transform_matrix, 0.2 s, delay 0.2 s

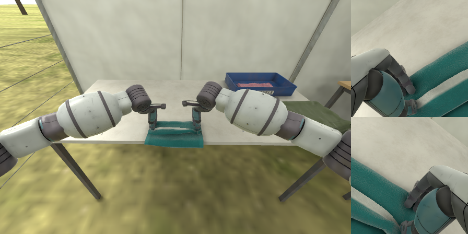R 811 -115 31, -14 0 -99, 99 -1 -14, 30, tips 21 32 153, 30 82 155, 5 83 154. L 810 124 31, -9 -1 -100, -100 0 9, 15, tips 22 -41 152, 29 -73 153, 6 -79 153. Base. Head 0 39. Camera 234 0 555, 78 0 -63, 0 -100 0
right matrix: 0.009 0.989 -0.144 0.811 1.000 -0.009 0.001 -0.115 0.000 -0.144 -0.990 0.031; gripper: 0.030; thumb: 0.021 0.032 0.153; index: 0.030 0.082 0.155; middle: 0.005 0.083 0.154
left matrix: 0.001 -0.996 -0.086 0.810 -1.000 0.000 -0.007 0.124 0.007 0.086 -0.996 0.031; gripper: 0.015; thumb: 0.022 -0.041 0.152; index: 0.029 -0.073 0.153; middle: 0.006 -0.079 0.153
base: 0.000 0.000 0.000
head: 0.001 0.681

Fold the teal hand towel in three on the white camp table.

right matrix: 0.009 0.994 -0.106 0.807 1.000 -0.009 0.001 -0.116 0.000 -0.106 -0.994 0.027; gripper: 0.049; thumb: 0.021 0.025 0.154; index: 0.030 0.094 0.155; middle: 0.005 0.093 0.156
left matrix: 0.001 -0.998 -0.070 0.805 -1.000 0.000 -0.007 0.124 0.007 0.070 -0.998 0.028; gripper: 0.036; thumb: 0.021 -0.029 0.153; index: 0.030 -0.087 0.155; middle: 0.005 -0.085 0.155
